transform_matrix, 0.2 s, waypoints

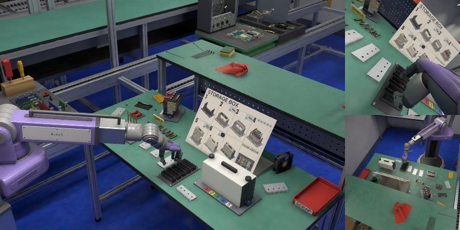R 511 -455 84, 0 0 -100, 96 -29 0, 39, tips 15 21 122, 21 74 123, 4 75 123, -13 77 119, -28 77 107. Base. Camera -650 -1228 1165, 72 47 -52, 55 -84 0
matrix: 0.289 0.957 0.000 0.511 0.957 -0.289 -0.004 -0.455 -0.004 0.001 -1.000 0.084; gripper: 0.039; thumb: 0.015 0.021 0.122; index: 0.021 0.074 0.123; middle: 0.004 0.075 0.123; ring: -0.013 0.077 0.119; little: -0.028 0.077 0.107
base: 0.000 0.000 0.000

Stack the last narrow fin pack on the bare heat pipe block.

matrix: 0.291 0.957 -0.003 0.486 0.957 -0.291 -0.008 -0.505 -0.009 -0.001 -1.000 0.071; thumb: 0.015 0.020 0.122; ring: -0.013 0.075 0.119
